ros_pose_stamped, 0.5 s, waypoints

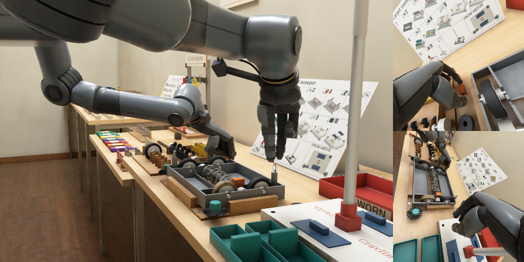R 464 -220 974, 0 -1 -100, 65 76 -1, 12, tips 17 33 123, 25 61 124, 6 61 125, -13 40 66. L 547 206 843, -1 -2 -100, -97 -23 1, 19, tips 17 -22 124, 26 -71 125, 6 -44 75, -13 -40 66. Base. Camera 82 -846 1130, 34 93 -16, 94 -35 0
right_pose: {position: {x: 0.4635, y: -0.2198, z: 0.9737}, orientation: {x: -0.349, y: -0.937, z: 0.003, w: 0.000}}
right_gripper: {position: 0.0115}
right_thumb: {thumb_x: 0.0166, thumb_y: 0.0329, thumb_z: 0.1232}
right_index: {index_x: 0.0248, index_y: 0.0610, index_z: 0.1245}
right_middle: {middle_x: 0.0056, middle_y: 0.0607, middle_z: 0.1247}
right_ring: {ring_x: -0.0131, ring_y: 0.0399, ring_z: 0.0664}
left_pose: {position: {x: 0.5473, y: 0.2062, z: 0.8427}, orientation: {x: 0.783, y: -0.622, z: 0.002, w: 0.009}}
left_gripper: {position: 0.0194}
left_thumb: {thumb_x: 0.0166, thumb_y: -0.0216, thumb_z: 0.1235}
left_index: {index_x: 0.0257, index_y: -0.0710, index_z: 0.1249}
left_middle: {middle_x: 0.0056, middle_y: -0.0440, middle_z: 0.0746}
left_ring: {ring_x: -0.0131, ring_y: -0.0403, ring_z: 0.0663}
base: {forward: 0.0000, left: 0.0000, turn_left: 0.000}

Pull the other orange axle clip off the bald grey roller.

right_pose: {position: {x: 0.4634, y: -0.2198, z: 0.9736}, orientation: {x: -0.349, y: -0.937, z: 0.003, w: 0.000}}
right_gripper: {position: 0.0114}
right_thumb: {thumb_x: 0.0167, thumb_y: 0.0330, thumb_z: 0.1234}
right_index: {index_x: 0.0252, index_y: 0.0610, index_z: 0.1251}
right_middle: {middle_x: 0.0056, middle_y: 0.0608, middle_z: 0.1247}
right_ring: {ring_x: -0.0133, ring_y: 0.0399, ring_z: 0.0665}
left_pose: {position: {x: 0.5464, y: 0.2058, z: 0.9401}, orientation: {x: 0.783, y: -0.622, z: 0.002, w: 0.009}}
left_gripper: {position: 0.0196}
left_thumb: {thumb_x: 0.0164, thumb_y: -0.0217, thumb_z: 0.1235}
left_index: {index_x: 0.0251, index_y: -0.0706, index_z: 0.1249}
left_middle: {middle_x: 0.0056, middle_y: -0.0441, middle_z: 0.0747}
left_ring: {ring_x: -0.0134, ring_y: -0.0408, ring_z: 0.0660}
base: {forward: 0.0001, left: 0.0000, turn_left: 0.000}
